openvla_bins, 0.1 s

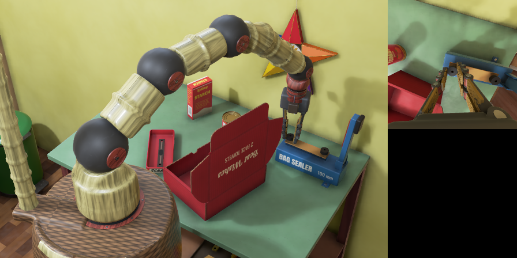R 333 18 2016, 0 76 65, 95 19 -23, 26. Base. Camera 1425, -1 -77 -64

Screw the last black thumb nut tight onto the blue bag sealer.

128 128 128 128 124 125 69 128 128 128
